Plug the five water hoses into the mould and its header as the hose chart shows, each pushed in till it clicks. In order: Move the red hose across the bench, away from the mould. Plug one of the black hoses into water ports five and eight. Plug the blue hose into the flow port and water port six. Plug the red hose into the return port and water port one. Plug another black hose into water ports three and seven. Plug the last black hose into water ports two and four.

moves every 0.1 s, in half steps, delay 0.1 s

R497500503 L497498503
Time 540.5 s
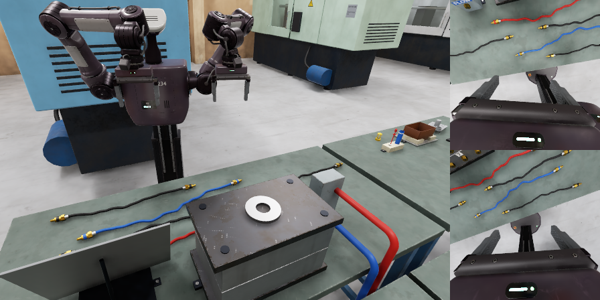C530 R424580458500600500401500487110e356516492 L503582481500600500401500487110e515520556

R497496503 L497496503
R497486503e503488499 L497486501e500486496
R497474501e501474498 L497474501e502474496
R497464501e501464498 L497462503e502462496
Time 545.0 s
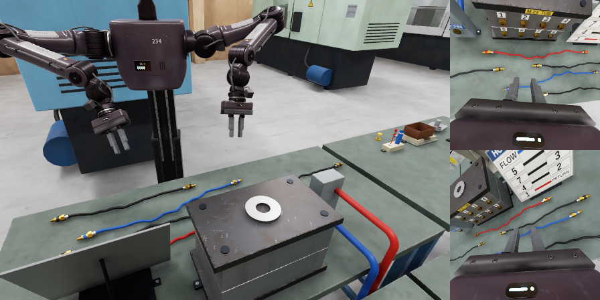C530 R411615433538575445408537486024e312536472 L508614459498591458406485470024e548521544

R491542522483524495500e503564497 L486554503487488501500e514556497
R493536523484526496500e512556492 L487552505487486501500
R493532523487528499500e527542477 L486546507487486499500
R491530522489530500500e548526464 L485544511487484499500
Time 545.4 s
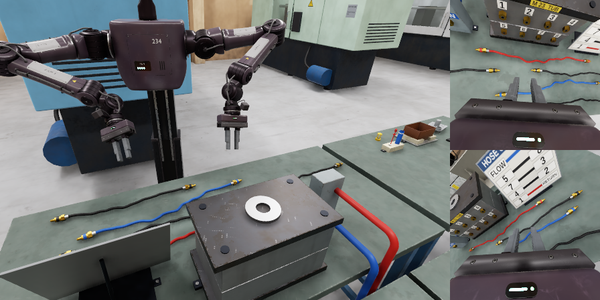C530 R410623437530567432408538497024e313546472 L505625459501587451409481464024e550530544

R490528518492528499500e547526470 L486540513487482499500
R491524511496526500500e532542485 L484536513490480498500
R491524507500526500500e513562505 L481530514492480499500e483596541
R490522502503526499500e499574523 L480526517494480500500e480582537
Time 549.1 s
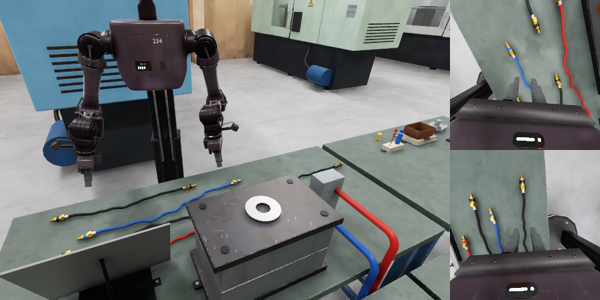C530 R375647434484599494463500593024e346612518 L495647469518598499496500400024e489612557

R512498499 B517528558
B517528559
B515525552
B510518539
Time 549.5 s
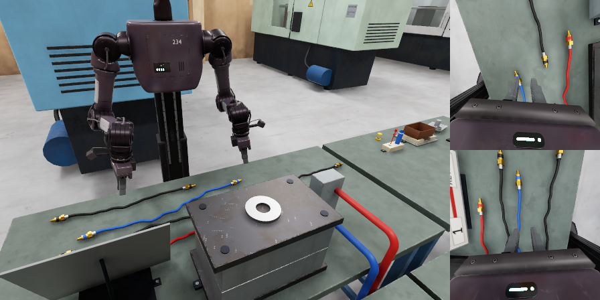C530 R411648423485598491447499585024e365612502 L524648478517599503513500401024e499613564

B505510522
hold
hold
hold
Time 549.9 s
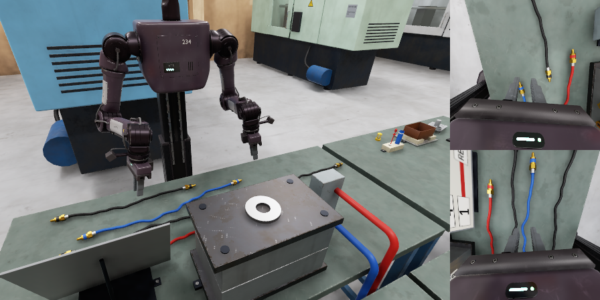C530 R420647422486598490443500582024e374612497 L530647484517599503519500402024e504612569

hold
hold
hold
hold
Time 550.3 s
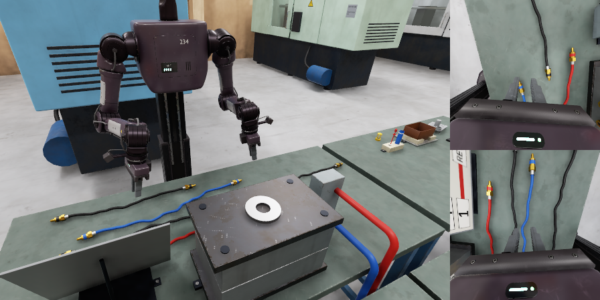C530 R421648422486598490443500582024e374612496 L530648483517598504519500402024e503613568

hold
hold
hold
E492501
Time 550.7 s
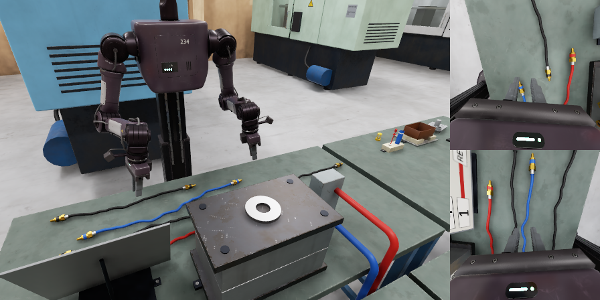C530 R421647422486598490443500582024e374612496 L530647483517598503519500402024e504612568

E472503
E449505
E439506
E451505
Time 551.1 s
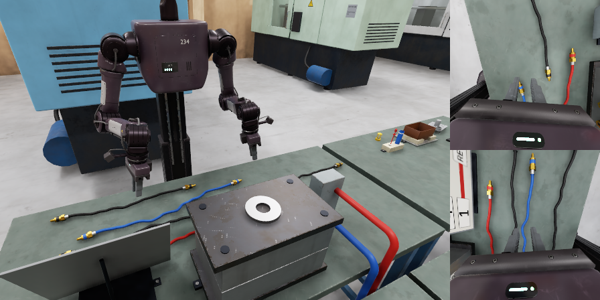C530 R421647422486598490443500582024e374612496 L531647483517598503519500402024e504612568

hold
hold
hold
hold
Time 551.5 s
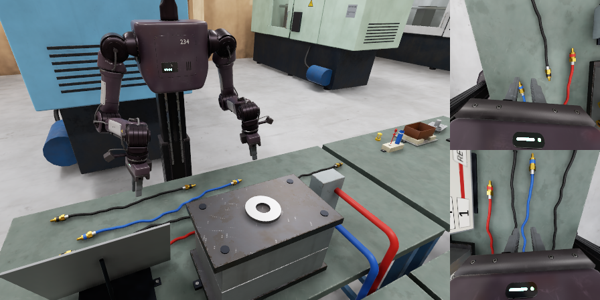C530 R421647422486598490443500582024e374612496 L531647483517598503519500402024e504612568

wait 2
R498506484500504500500 L509506480500496500500
R495512461500506500500 L519514454500492500500
R495520439500508500500 L529520432500490500500
R495526429500510500500 L534524419500488500500
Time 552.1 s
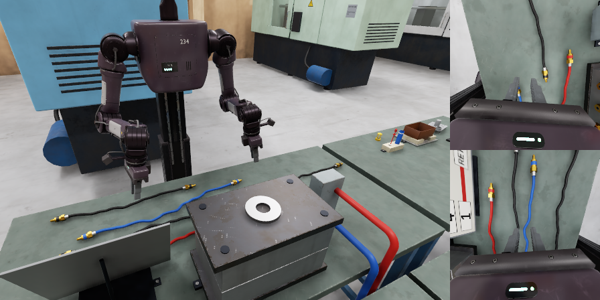C530 R420649416485598491445500584024e379612492 L533650477517598504523500403024e507614559

R492526425500512500500 L536524413500488500500
R492524427498512499500 L536524415498488499500
R491522429498512499500 L535524417498486499500
R492522432498512499500 L534522419498486499500
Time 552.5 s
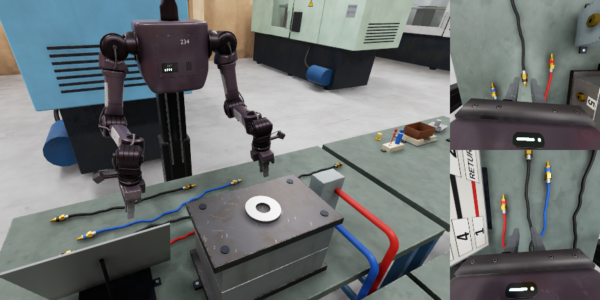C530 R419655401484598492452499588024e385611484 L541655459516598506531501405024e511613544

R492520440498510499500 L529518430498490499500
R493516454498508499500 L522516447498492499500
R497506477 L512508472
hold
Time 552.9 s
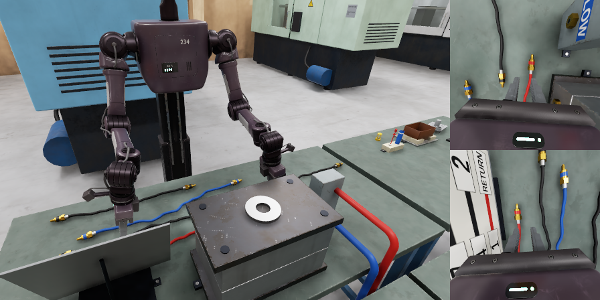C530 R417660387484599493460500591024e393607474 L548660443516598508539501408024e515608527

hold
hold
hold
hold
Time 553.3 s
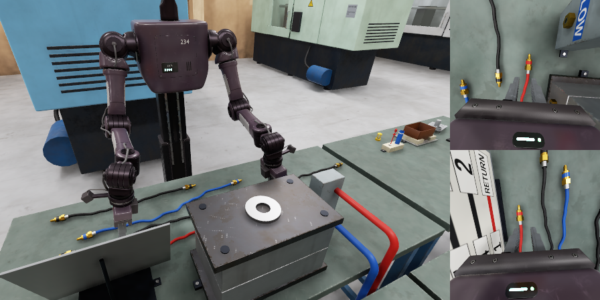C530 R417660387484599493460500591024e392607475 L548660443516598507539500408024e515608527

R501500498 L500500500
R500500500 L500500500
hold
hold
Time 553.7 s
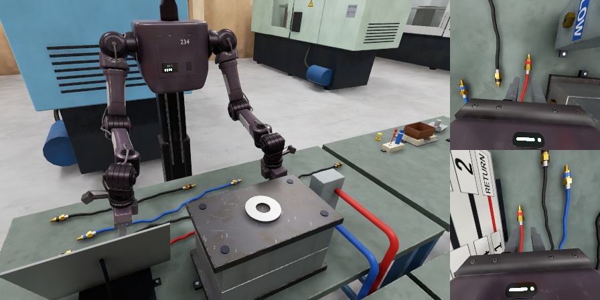C530 R417660386484599493460500591024e393607474 L548660442516598507539500408024e515608527

hold
hold
R502522496 L502522501
R506546492 L504548500500498500500
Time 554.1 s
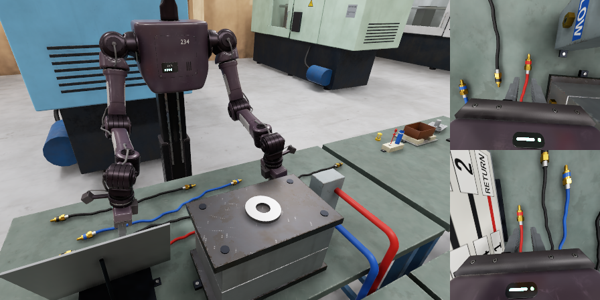C530 R417661386484598493460500591024e393607474 L548661442516598507539500408024e515608526

R506568492 L503570497
R506578492 L504578495500498500500
R503570497 L503568499
R502550501500500500500 L501550503
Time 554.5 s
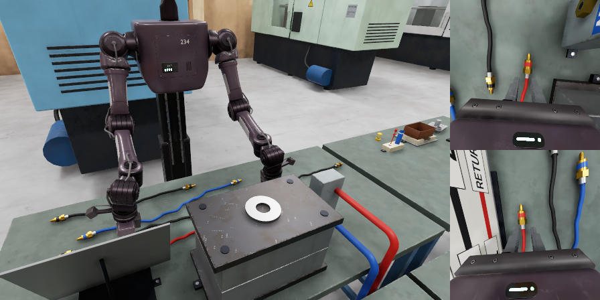C530 R419676384484599493460500591024e399606472 L549676441516598508541501409024e514607523

R499528502 L498530504
R498514504 L499514502497500501500
L499504502
hold
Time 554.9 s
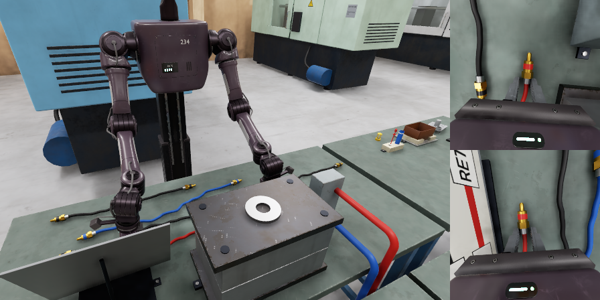C530 R419683384484599493460500591024e400605471 L549683441515599507541500409024e514607522

hold
R499498502500500500476 L499498502500500500476
hold
hold
hold
